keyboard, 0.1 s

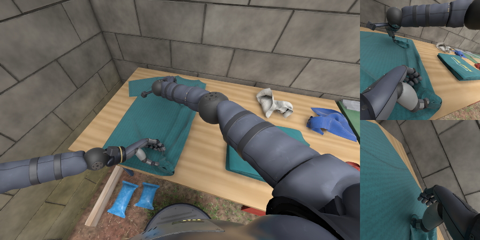R -54 547 661, 36 87 34, -17 -30 94, 50, tips 15 14 124, 21 79 125, 4 79 125, -12 80 122, -28 82 109. L -85 534 232, 79 57 -23, -28 0 -96, 50, tips 15 -15 124, 21 -80 125, 4 -80 125, -13 -79 122, -27 -82 110. Base. Head -10 52. Camera 1389, 0 79 62, 100 0 0

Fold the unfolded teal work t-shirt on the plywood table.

R> r3 L> a2 r2 w1
